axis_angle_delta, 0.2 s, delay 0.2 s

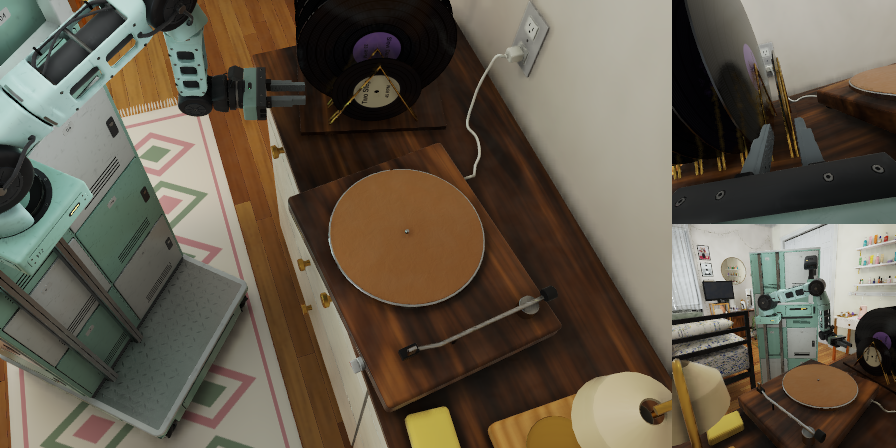R 490 408 117, 88 47 -5, 47 -88 0, 28. Camera 900 -367 1090, -18 46 -87, 91 41 2

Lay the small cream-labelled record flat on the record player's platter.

position: 4.5 2.4 -1.2; rotation: 0.40 -0.90 0.17 2.2
